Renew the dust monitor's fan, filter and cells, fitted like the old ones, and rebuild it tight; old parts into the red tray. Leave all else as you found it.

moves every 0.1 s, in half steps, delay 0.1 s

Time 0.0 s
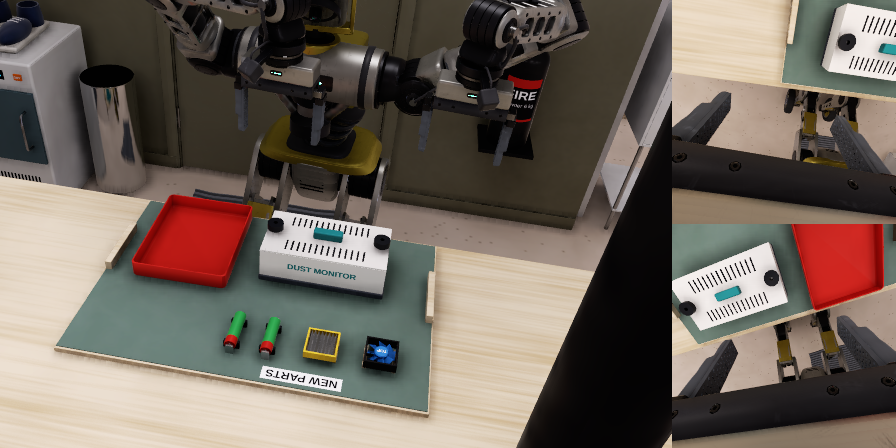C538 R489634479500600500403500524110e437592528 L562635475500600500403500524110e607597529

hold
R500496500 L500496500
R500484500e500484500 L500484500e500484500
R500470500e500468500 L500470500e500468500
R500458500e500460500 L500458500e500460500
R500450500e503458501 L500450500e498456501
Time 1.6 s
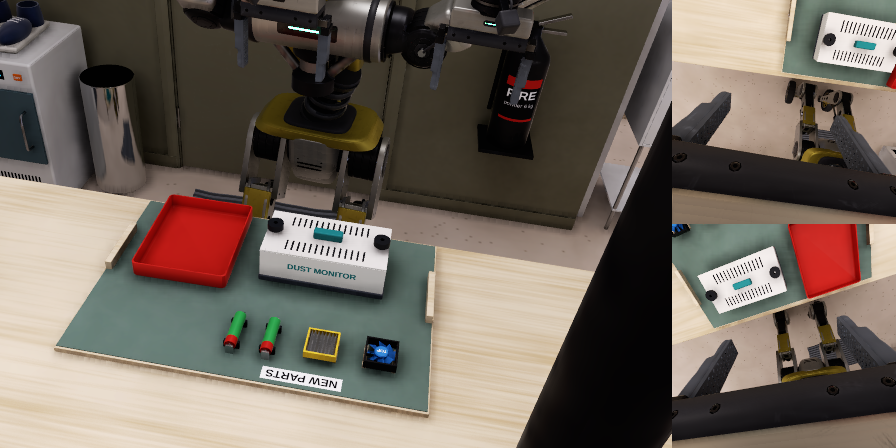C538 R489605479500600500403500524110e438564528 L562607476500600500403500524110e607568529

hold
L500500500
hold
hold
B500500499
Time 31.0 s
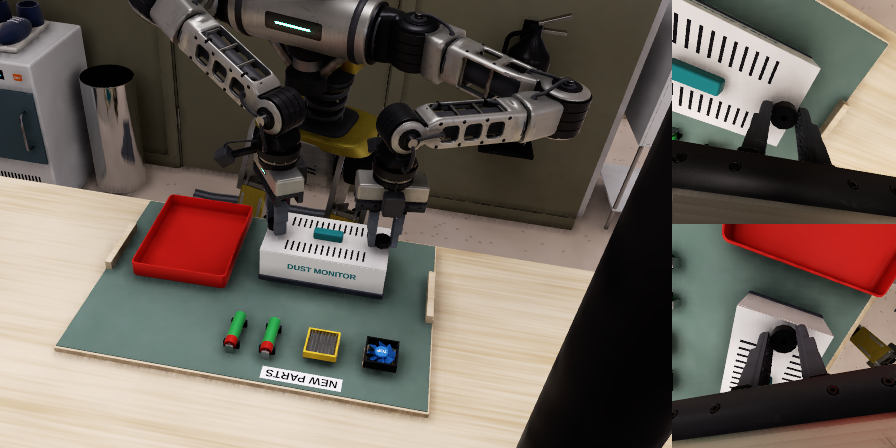C538 R490672468500600500441500581026e438595513 L535672461500600500597500526026e602617488

R500498500500386500500 L502498499501382502500
R500498500500384500500 L502498499501382502500
R502496499500384500500e494516496 L502498499501382502500
R502496499500384500500 L502498499501382502500
R502496499500384500500e497508499 L502498499500382500500
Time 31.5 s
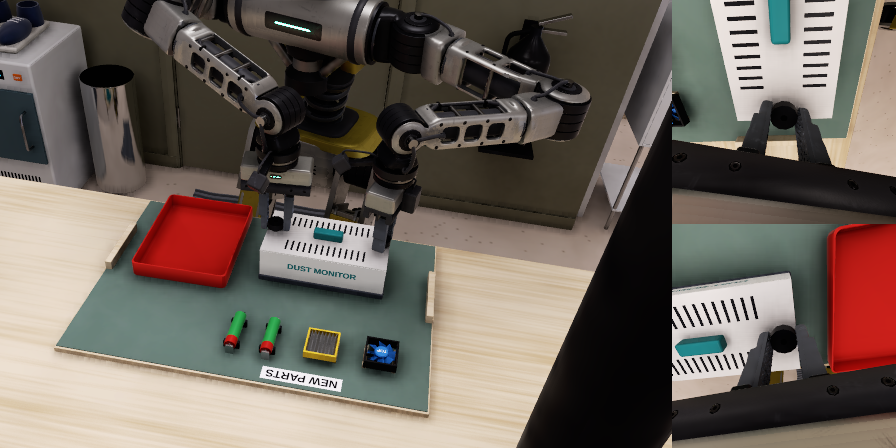C538 R490672468500600500401500483026e435600512 L535672461499600500520500598026e602618488

R502496499500384500500 L502498499500382500500e499492498
R502496499498384501500 L502496499500384500500
R502496499500384500500 L502496499500384500500
R502496499500384500500 L502496499501384502500
R502496499500386500500e498504501 L502496499501384502500
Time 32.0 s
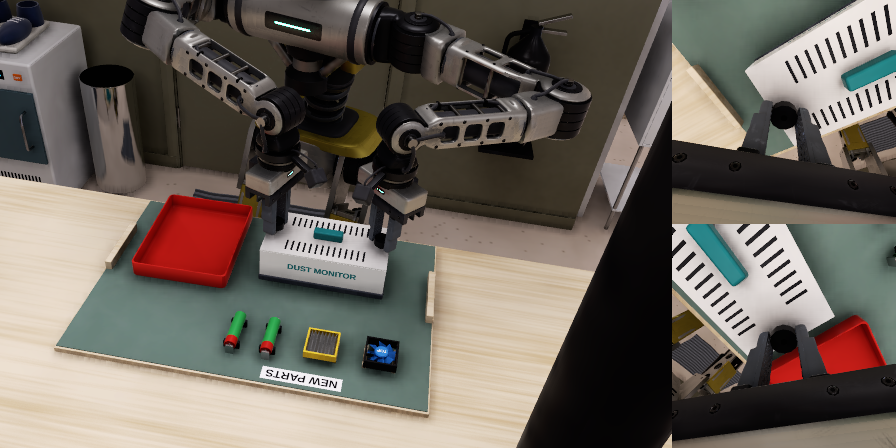C538 R490672468500600500471500404026e434604512 L535672461500600500421500561026e602618488

R502496499500386500500 L502496499501384502500
R502496499500384500500 L502496499501384502500
R503496501500384500500e496510500 L502496499501382502500
R501500502500384500500 L502496499501384502500
R500500500499384498500e494504501 L500498500500384500500
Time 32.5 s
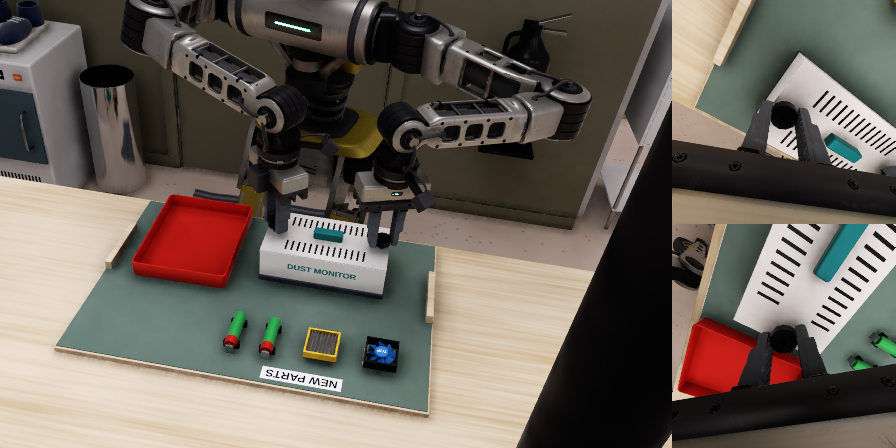C538 R490671468499600500572500431026e434606511 L535671461499600500410499456026e602618489

R500500500500384500500 L500500500502384499500e498494496
R500500500500384500500 L500500500501384502500
R503500501500384500500 L500498500501384502500
R500500500500392500500e499510498 L500500500500394500500
R500500500500434500500 L500500500500434500500
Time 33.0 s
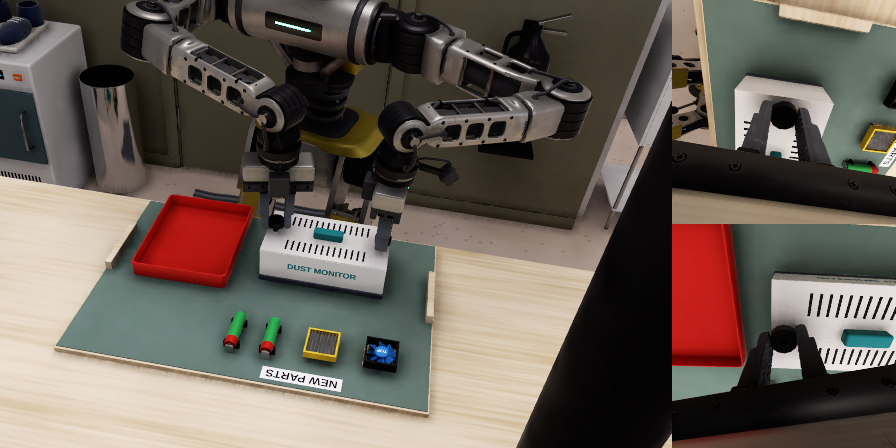C538 R490671468500600500595500532026e433609511 L535671461499600500497500400026e602617488

R500500500500478500500
L500500500500496500500
hold
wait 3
R500502500
hold
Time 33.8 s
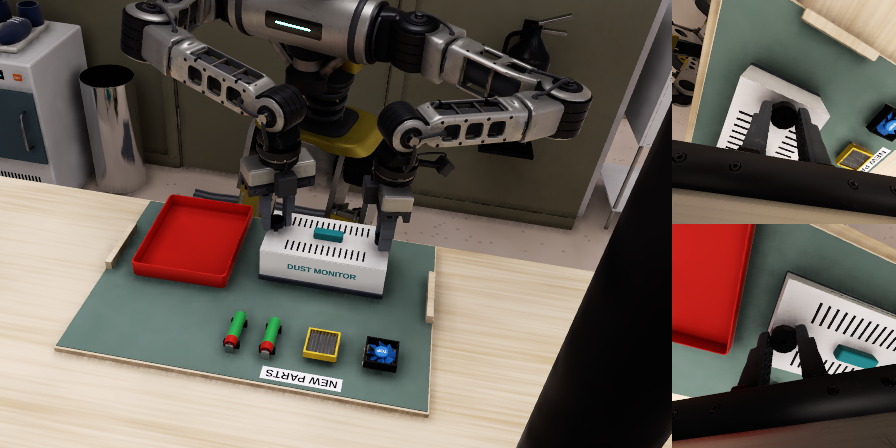C538 R490671468500600500591500541026e433609511 L535671461499600500507500400026e602617488

hold
hold
R500484500 L500482500
R499470503 L500466500500502500500
R497466512 L502462495500514500500
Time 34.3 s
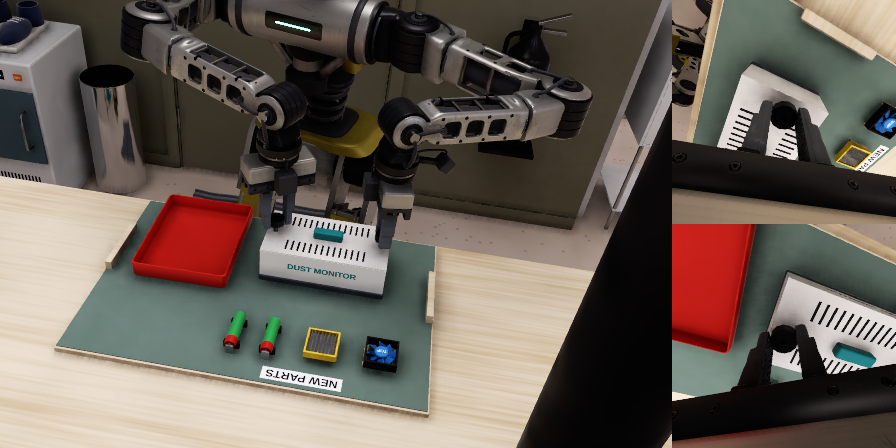C538 R490668468500600500591500541026e432607511 L535667461499600500506500400026e602617488

R499468525 L502466486500528500500
R497472550e472472511 L505482473500548500500
R495478569 L507498463499566498500
R494488571 L508506456499582498500e490498489
R495502564502498499500 L510508451499594498500
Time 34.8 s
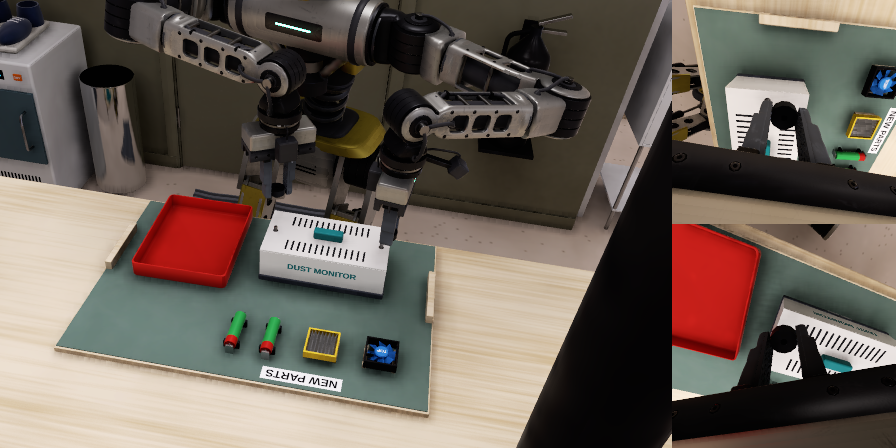C538 R489661482500600499591501541026e425601514 L537664453500600500456500410026e600616486

R498530546 L508508447500598500500
R498556528 L508512447500598500500
R499570512 L509518449498596501500
R499574503 L510530451497594499500
R500570500e506532495 L509548458497580499500
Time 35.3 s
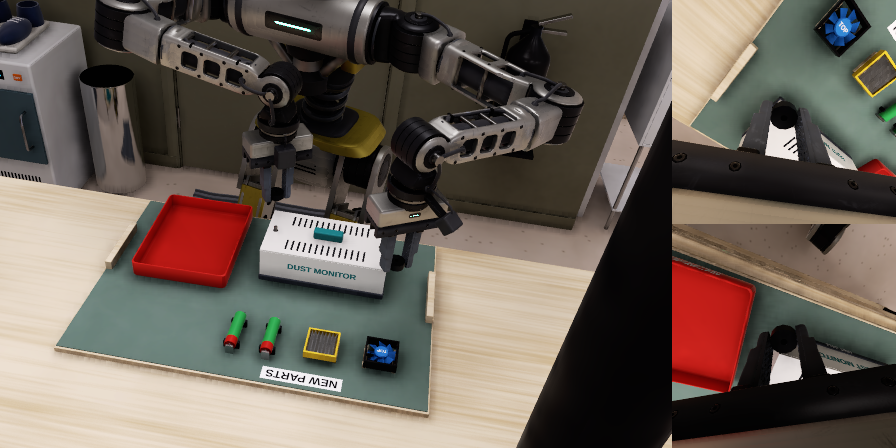C538 R489676489500600500591500542026e422609514 L539668439500600500402500481026e596618483

R499562498 L504564467500564500500
R500548500 L505566478500544500500e489512492
R500538500 L503562488499526498500
R502528499 L501550493497512499500
R500520500 L499540498498506501500
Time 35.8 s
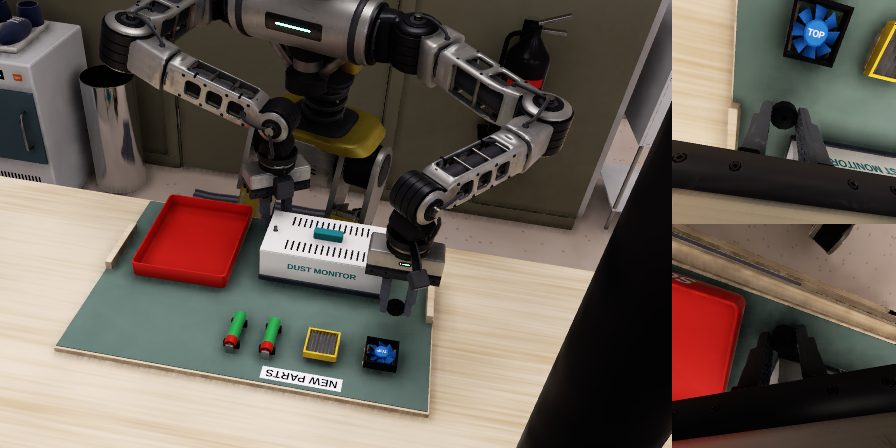C538 R489689489500600500591500542026e423615513 L540685433500600500402500518026e593622481

L500530500
L500520500
L500510500
hold
hold
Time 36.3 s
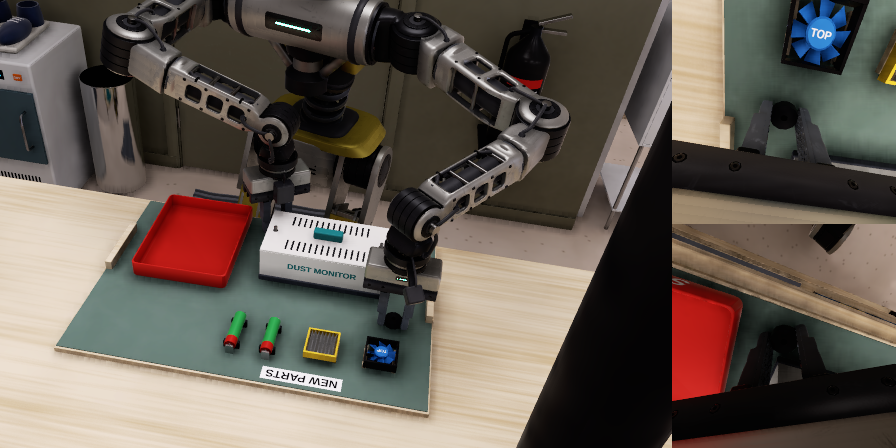C538 R489690489500600500591500542026e423616513 L540690433500600500402500519026e593624481

hold
hold
R500500500
hold
hold
hold
R500500500500500500512 L500502500500500500511
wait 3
R500494500 L500492500
R500480500 L500478500
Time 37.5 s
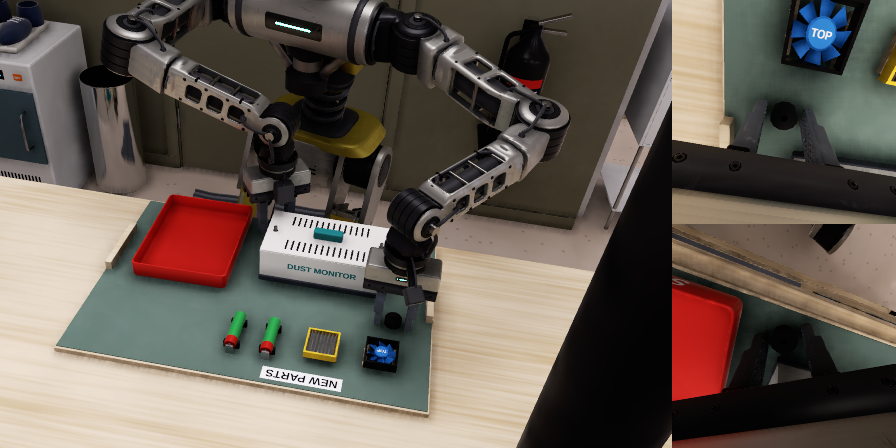C538 R489689489500600500591500542038e423616513 L540690433500600500402500519037e593623481

R500460500 L498458501
R500434500 L495434504
R500414500 L487422515
R500400500e493446508 L472428534
R496398502500506500500e498440510 L455442550500498500525
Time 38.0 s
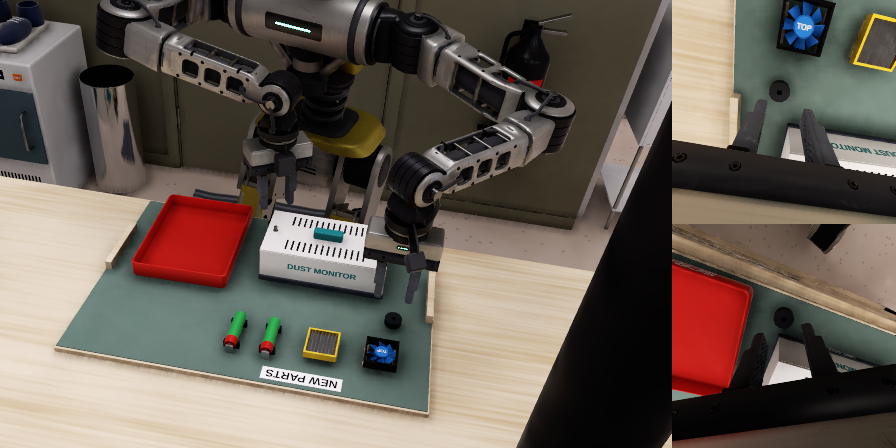C538 R489670489500600500591500542038e422605515 L537673437500600499402500519037e594619481

R489408505501516502500 L441458566502496499500
R477428511500532500500 L434472576
R461454516500554500500 L431476578501498502500e479488484
R449476523502572499522 L435476573501496502500
R441492526502586499500 L445480564
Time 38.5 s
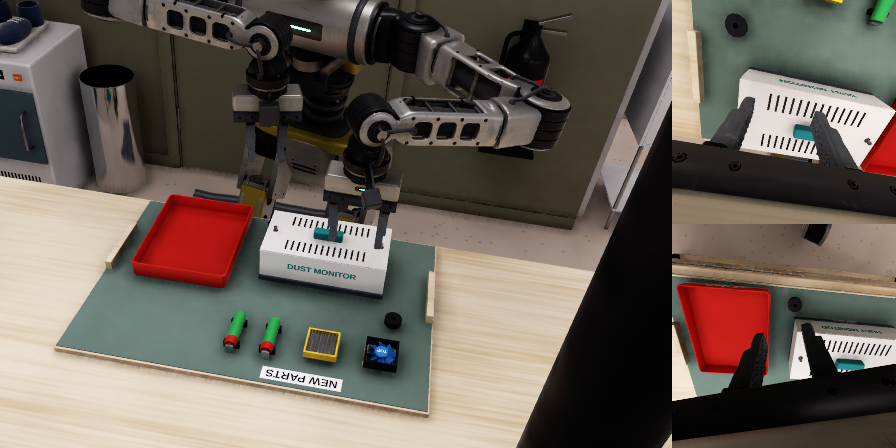C538 R480653493500600500600500502047e414595520 L519663457499600499401500516062e588616477

R436498529500596500500e442482541 L457490549
R432500530500598500500e443478547 L474498528
R432498530500598500500e445480551 L487504515
R432498530503598501500e447482552 L494504505
R435498531503596501500e449484556 L498502501
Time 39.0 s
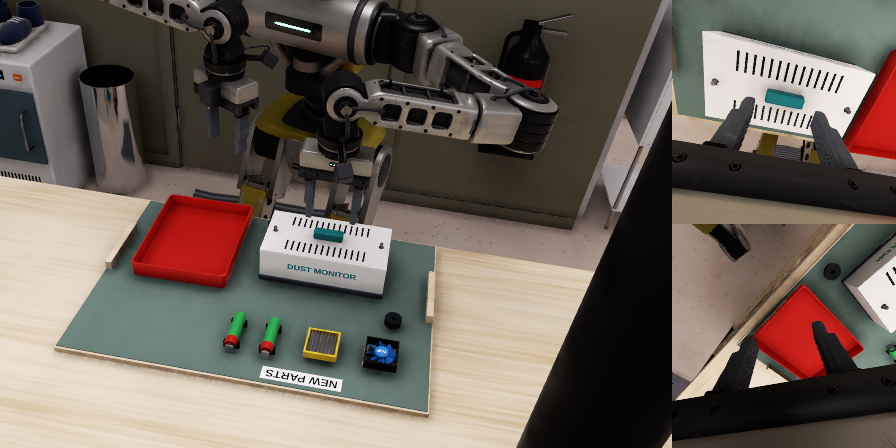C538 R462652501500600500561500421060e398590534 L513663464499600500401499515062e584617474

R434498529500596500500e453488558
R432500530500598500500e454492562
R432500530500598500500e458494565
R434498529501598502500e461496566
R434498529503598501500e466498567
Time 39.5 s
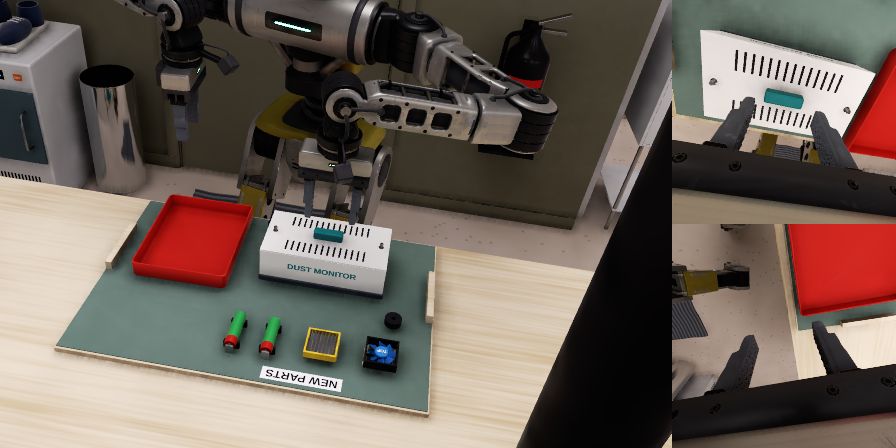C538 R443652510500600499473499404060e385588552 L513663464499600500401499516062e584617474

R435498531502596499500e468502571
R432498530500596500500e469508573
R432498530500598500500e475510572
R432498530501598502500
R436498529501594502500
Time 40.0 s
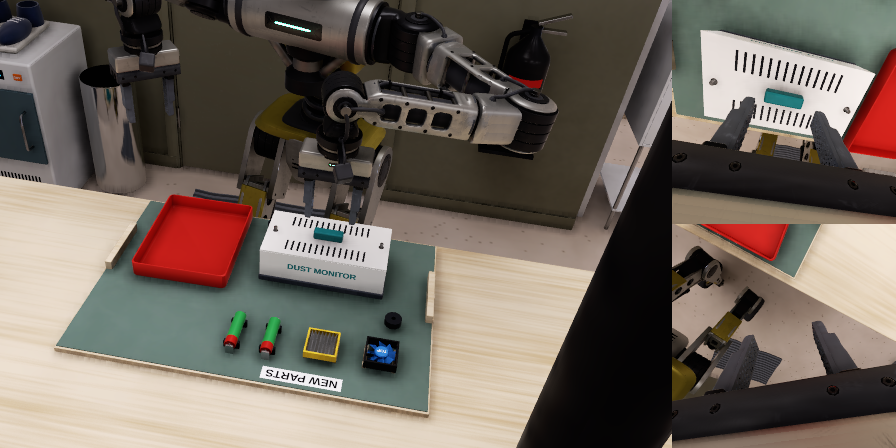C538 R425651519500600500406500465060e377590573 L513663464499600500401499516062e584617474

R442500528500584500500
R453500523500570500500
R465500515500550500500
R479498508500530500500
R493500503503512501500
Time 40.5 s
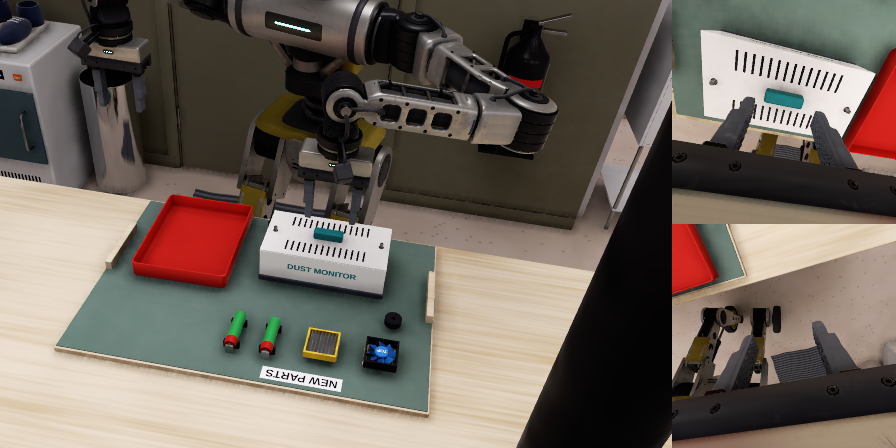C538 R413651524500600499403500523060e374596585 L513663464499600500401499515062e584617474

hold
R500500500500500500500
Re502494504
hold
hold
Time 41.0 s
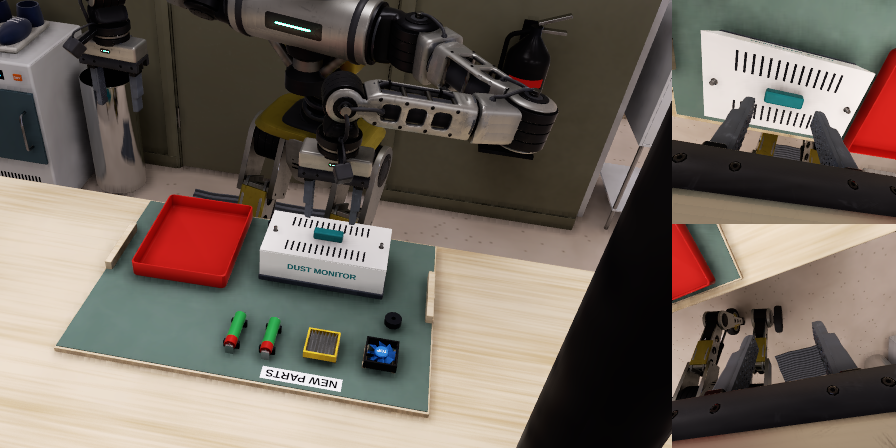C538 R413651524500600500403500524060e374595585 L513663464499600500401499516062e584617474

hold
hold
L500516500
L500534500499498498500
L501540502
L499538503
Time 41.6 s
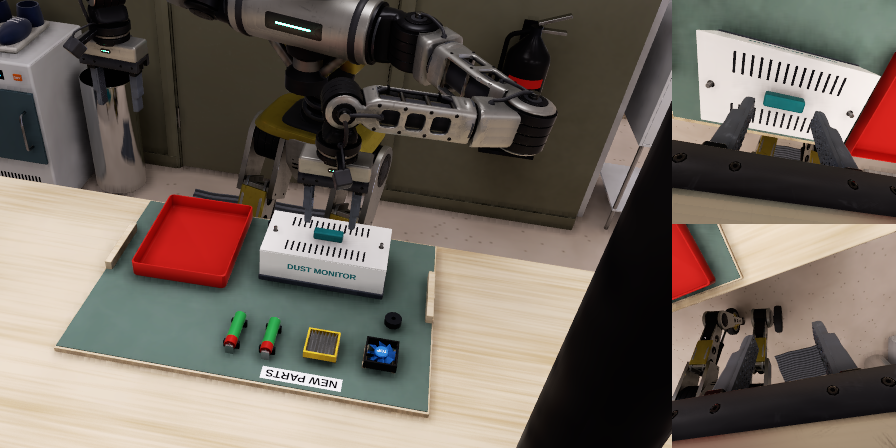C538 R413651524500600500403500524060e374595585 L513668464500600500401500515062e584619474

L500530500
L500520500
L500510500
hold
hold
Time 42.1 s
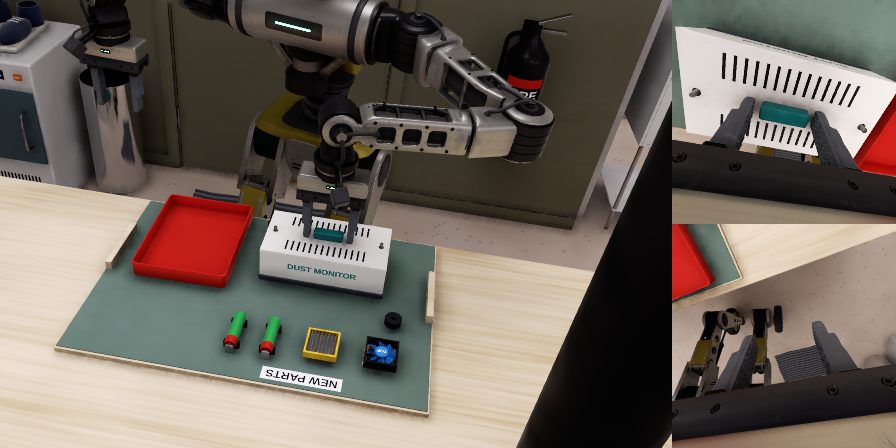C538 R413651524500600500403500524060e374595585 L513673465500600500401500515062e584621474

L500500500500500500482
hold
hold
hold
L500496500
L500482500500500500493
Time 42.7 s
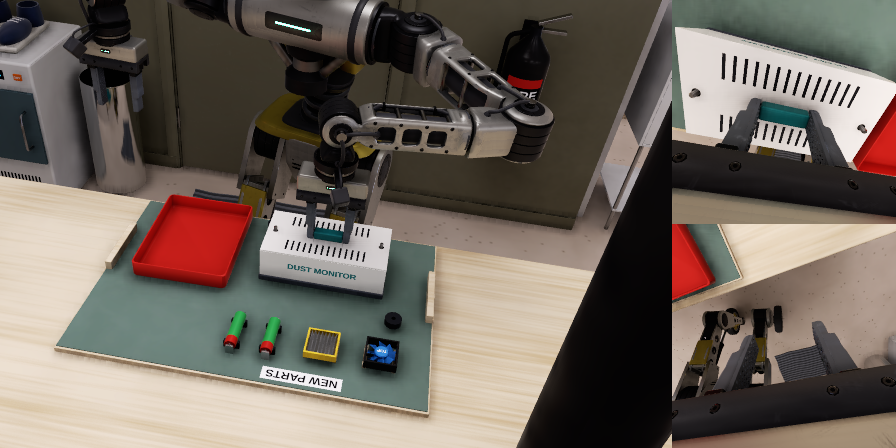C538 R413651524500600500403500524060e374595585 L513673465500600500401500515050e584621474

L500462500500500500504
L500438500
L500416500e496462495
L502404499
L506406499
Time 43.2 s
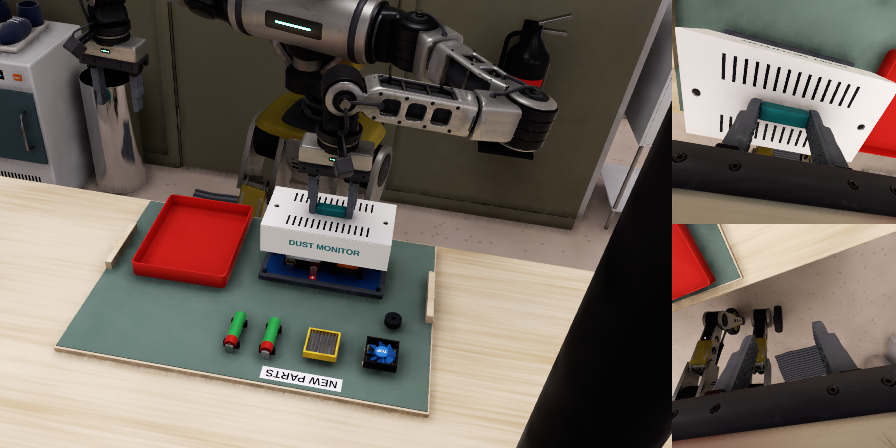C538 R413651524500600500403500524060e374594585 L513655465500600500401500515049e583613474

L522428496
L543452493
L569480487
L591502483
L602512482
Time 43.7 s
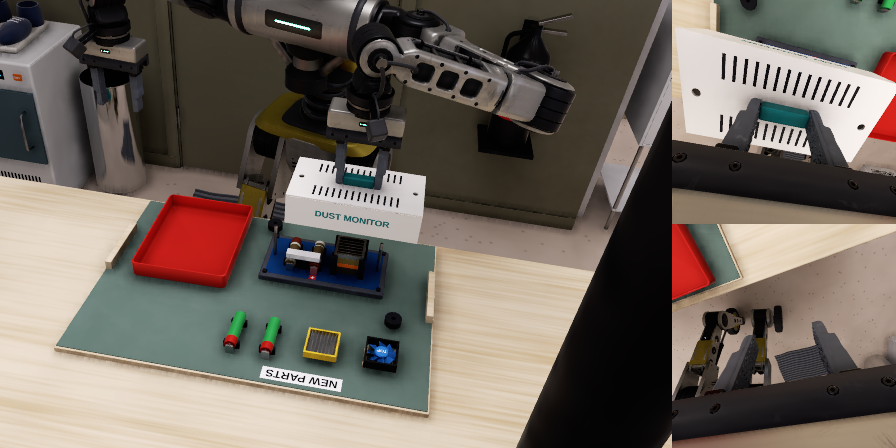C538 R413651524500600500403500524060e374594585 L528644462500600500401500515049e594611481

L604514481
R500500500 L604514481
L606514480
L606512480
L604514481
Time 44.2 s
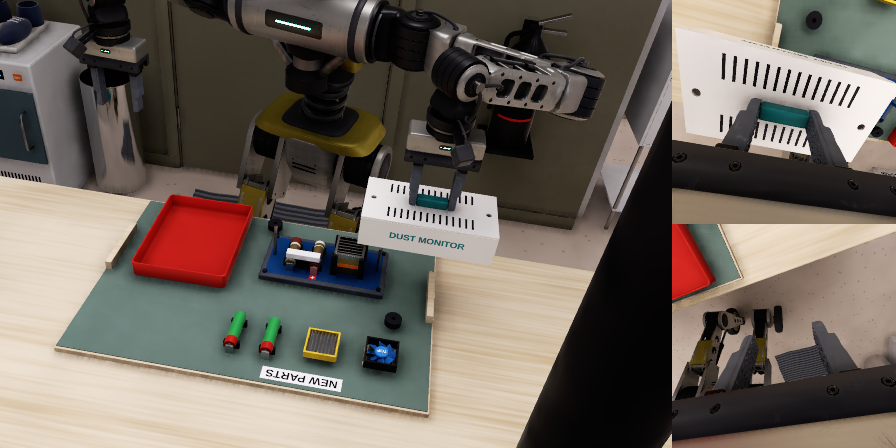C538 R413651524500600500403500524060e374594585 L557648456500600500401500515049e611613500

L604518481e531508556
L602524482e526508550
L596536483e522504545
L585550483e516500539
L567564488e513502527
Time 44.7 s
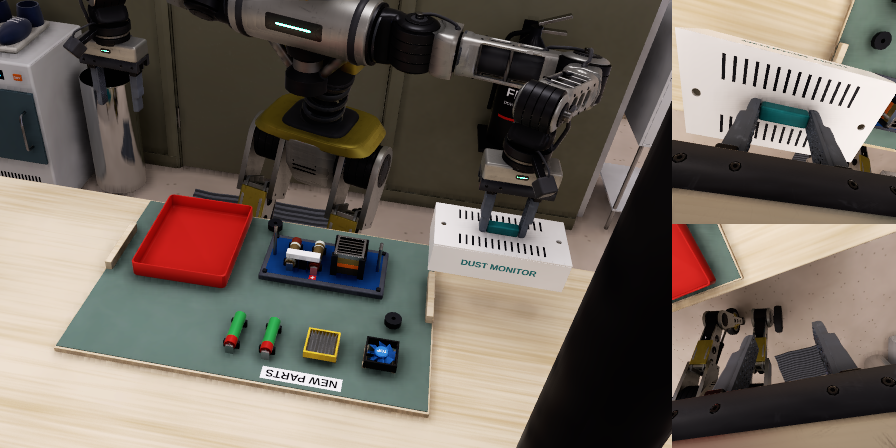C538 R413651524500600500403500524060e374595585 L584657451500600500401500515049e618614514

L549568492
L530566494
L516560497
L510550497
L504540500
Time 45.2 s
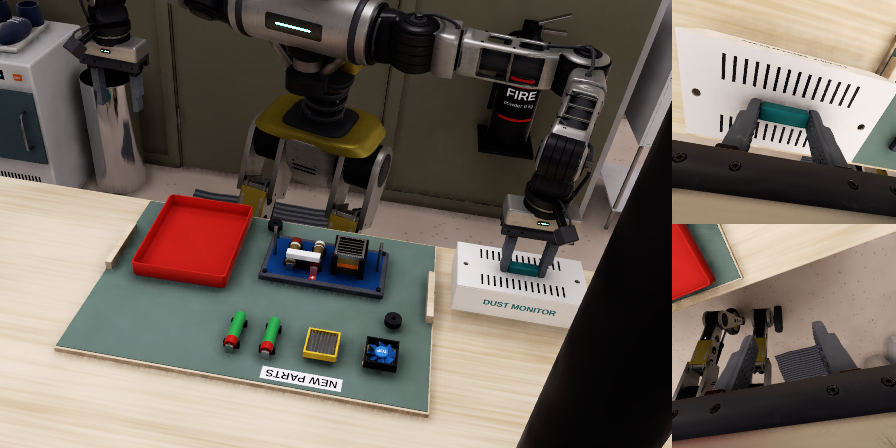C538 R413651524500600500403500524060e374595585 L593675449500600500401500515049e619614517

L500530500
L500518500
L500508500
hold
hold
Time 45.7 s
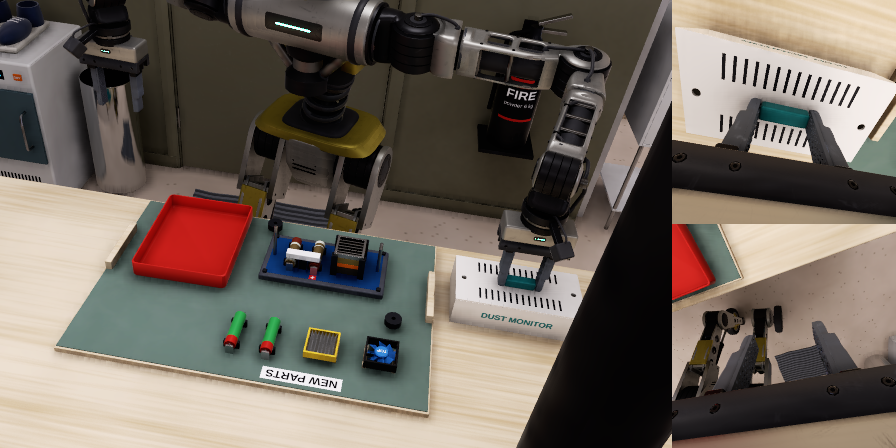C538 R413651524500600500403500524060e374595585 L593680449500600500401500515049e619614516

hold
hold
L500500500500500500512
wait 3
L500492500
L500478500
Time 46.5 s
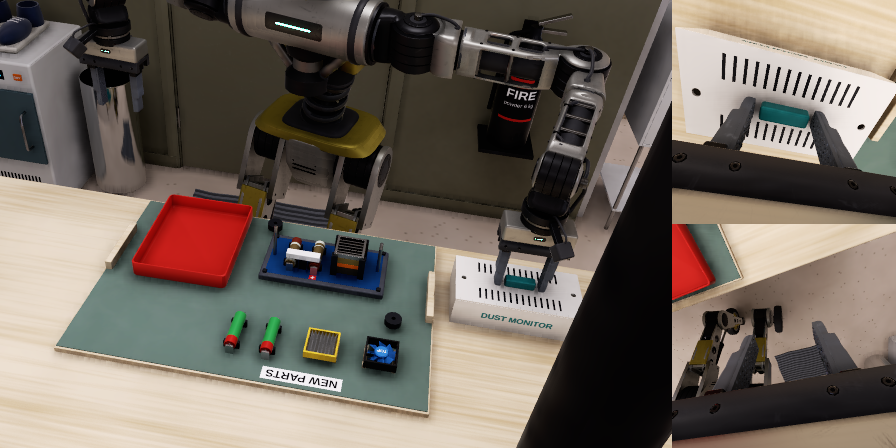C538 R413651524500600500403500524060e374595585 L593680449500600500401500515061e619614516

L498456501
L495438503
L482434504
L465444506
L443464510
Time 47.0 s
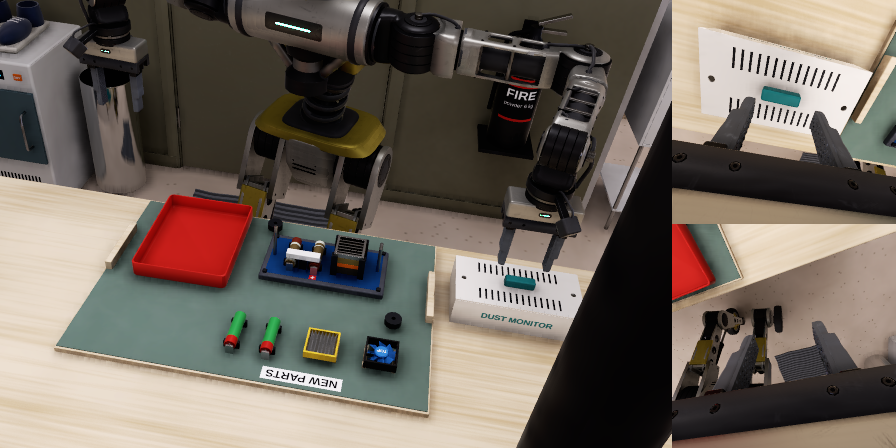C538 R413651524500600500403500524060e374595585 L590666450500600500401500515061e619614516

L421484516
L407500518500500500496
L402506518
L400506517
L400508519
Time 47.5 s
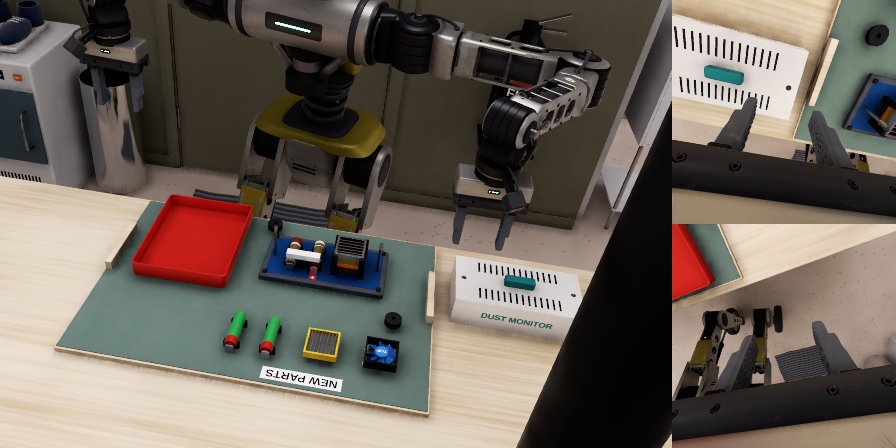C538 R413651524500600500403500524060e374595585 L566663455501600499401501515057e614615506

L400508519
L400506519e460502435
L400506519e453500434
L401508516e446502433
L410508517e445502440
